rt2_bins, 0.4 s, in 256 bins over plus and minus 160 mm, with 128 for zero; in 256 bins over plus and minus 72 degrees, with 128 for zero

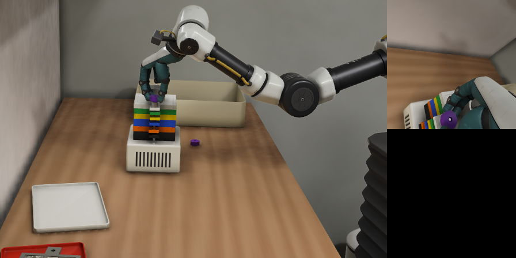R 670 -311 206, 0 1 -100, 59 -81 -1, 19, tips 14 29 124, 23 62 125, 6 63 125, -10 42 56, -22 42 51. Base. Camera 948 1263 623, -23 -93 -30, -97 22 5

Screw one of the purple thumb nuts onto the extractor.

0 128 128 128 128 128 89 193 127 109 133 129 137 130 128 138 131 128 128 129 128 128 129 128 128 128
